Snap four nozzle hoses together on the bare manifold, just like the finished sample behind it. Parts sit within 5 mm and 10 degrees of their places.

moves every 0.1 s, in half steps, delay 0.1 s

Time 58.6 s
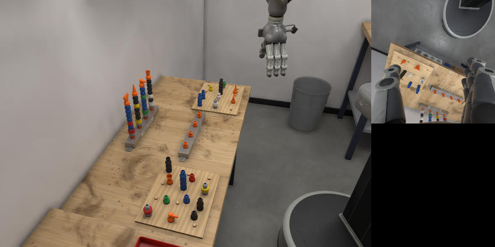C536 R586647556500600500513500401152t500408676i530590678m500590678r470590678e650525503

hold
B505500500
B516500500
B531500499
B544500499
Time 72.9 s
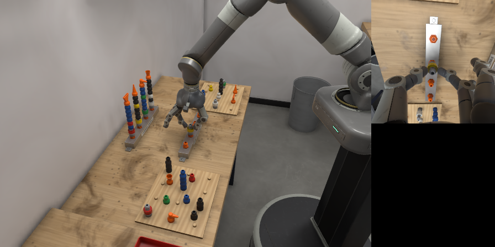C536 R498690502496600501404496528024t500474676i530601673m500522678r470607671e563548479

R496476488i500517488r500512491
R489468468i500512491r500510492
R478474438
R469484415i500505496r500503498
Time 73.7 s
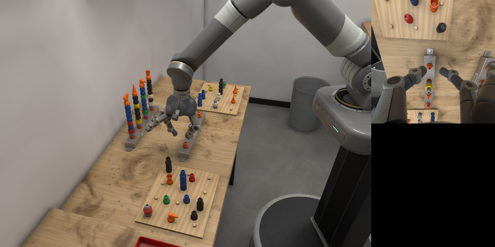C536 R489683479496600501404496528030t500472676i530624658m500526678r470624657e563547466

R466502405
R466502405
R466504405
R464504406
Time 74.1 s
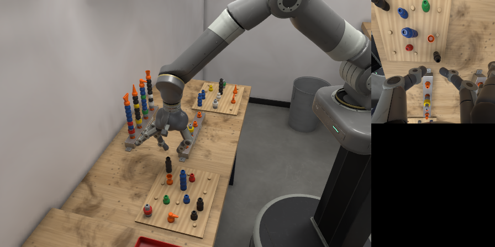C536 R480683456496600501404496528030t500472676i530624657m500526678r470625657e560551455

R465506407
R466508405
R466510405
R465510407
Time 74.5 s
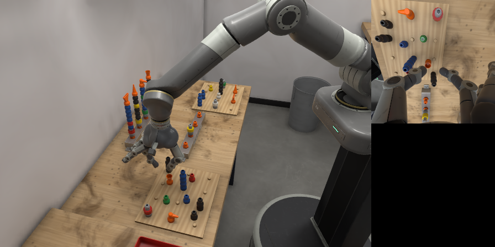C536 R472685435497600502404496528030t500472676i530624657m500526678r470625657e556558444

R465512407
R467516411
R469520415
R473522430
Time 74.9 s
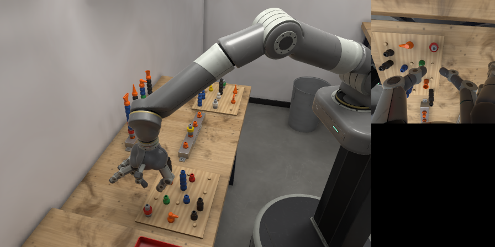C536 R465688415497600502404496528030t500472676i530624657m500526678r470625657e552570434

R482524453
R490520476
R496508492
R498500499
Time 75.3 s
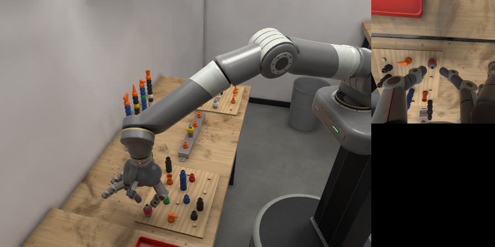C536 R461692405497600502404496528030t500472676i530624657m500526678r470625657e550580428

hold
hold
hold
R502516501
R502532501
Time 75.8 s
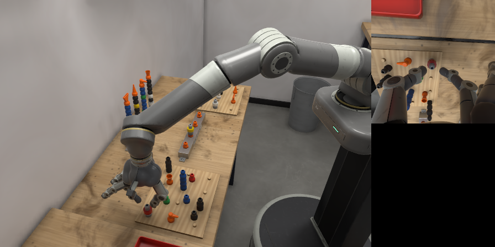C536 R461692405496600501404496528030t500472676i530624657m500526678r470625657e550580429

R502536501
R500526500
R501514498
R500504500
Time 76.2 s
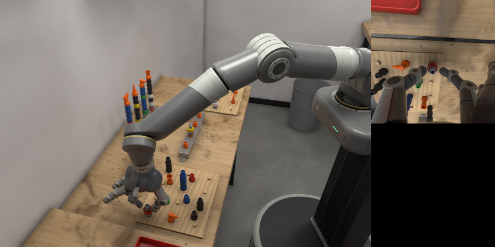C536 R462699405496600501404496528030t500472676i530625657m500526678r470625657e548584428

hold
hold
Rt500504500m500496500
Rt500505500m500495500
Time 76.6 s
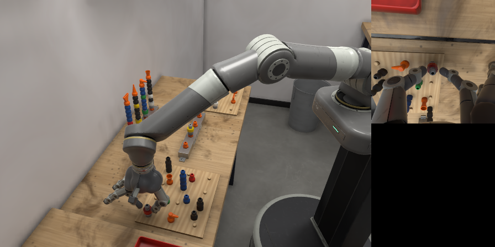C536 R462700405496600501404496528030t500472676i530625657m500526678r470625657e548584428

Rt500505500m500495500
Rt500505500m500495500
Rt500505500m500495500
Rt500505500m500495500
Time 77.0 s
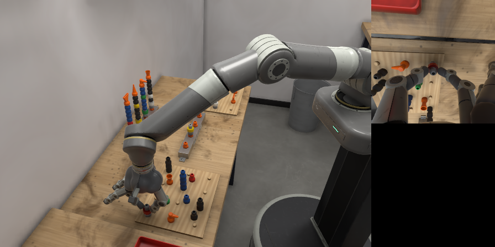C536 R462700405496600501404496528019t500478676i530625657m500520678r470625657e548584428

Rt500502499i500500501m500497499r500499500
Rt500504498i500497503m500493497r500496504
R500498500i500494505r500493506
R502482501t500505498i500493506m500492497r500493506
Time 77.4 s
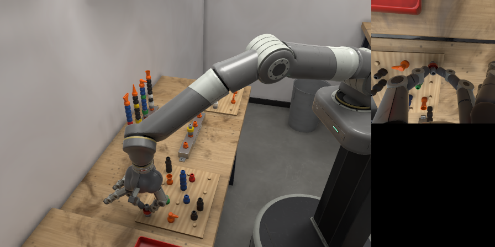C536 R462699405496600501404496528015t500480676i530624658m500518678r470623658e548584428

R502460504t500505499i500492506m500492498
R508438520t500506498i500492506m500491497r500497502
R516426540t500507498i500492506m500491497r500499501
R524430563t500508497i500492505m500489496r500499501
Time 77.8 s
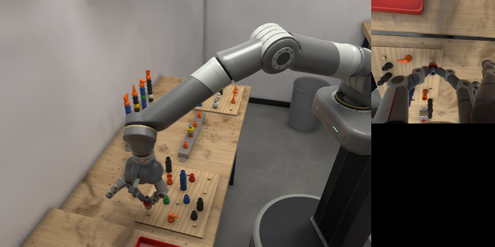C536 R462692407496600501404496528013t500480676i530615664m500517678r470612667e550577429

R530442580i500492505r500499501
R534456590i500492505r500498501
R536466594t500507498i500492505
R538476595i500492505r500499501
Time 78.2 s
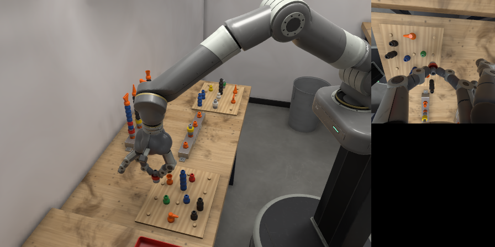C536 R469679423495600501404495528012t500481675i530606670m500517678r470609669e556560438

R537482597i500493504
R537488597
R537492597
R539496598
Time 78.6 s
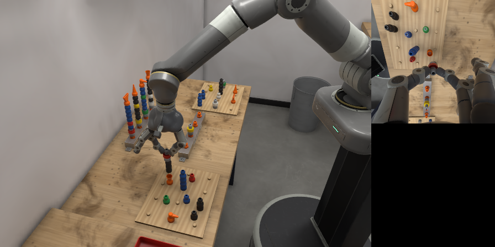C536 R478674447496600501404495528012t500481676i530598675m500517678r470608671e562549448

R539502598
R539510598
R537516597
R533528589500502497500
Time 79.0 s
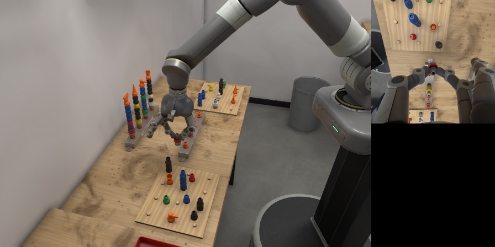C536 R486675467496600501404495528012t500481676i530597676m500517678r470608670e566544459

R529538577
R520542551
R510538524
R503522507502500501500
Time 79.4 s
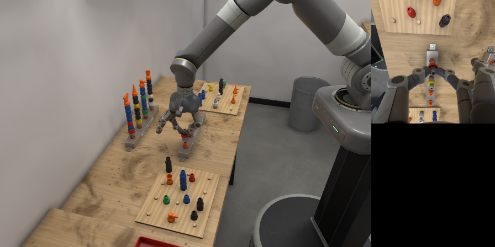C536 R492683483497600500404497529012t500481676i530597676m500517678r470608670e564545467

hold
R500500500
hold
R500502500
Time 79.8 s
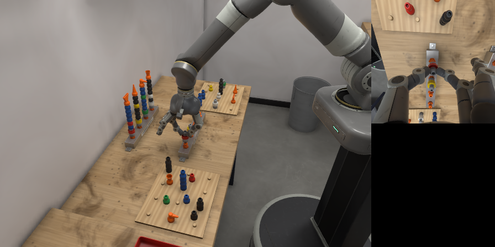C536 R493685484496600501404496528012t500481676i530597676m500517678r470608670e563546468

R502506501
R503512500497500500500
R501518498
R500520500
